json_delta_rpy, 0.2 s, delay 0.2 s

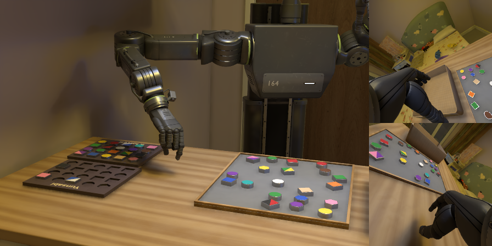R 431 -394 56, 0 -1 -100, 83 56 -1, 23, tips 13 15 105, 13 64 105, 5 36 62, -8 34 55, -18 33 50. L 510 55 373, 0 0 -100, -100 0 0, 81, tips 13 10 103, 18 -89 104, 3 -90 105, -11 -90 102, -24 -88 86. Base. Camera 1631 -426 415, -97 5 -23, 5 100 1

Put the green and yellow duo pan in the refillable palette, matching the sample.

{"right": {"position": {"x": 4.2, "y": 42.9, "z": 0.1}, "rotation": {"roll": 0.1, "pitch": 0.0, "yaw": 7.9}}}
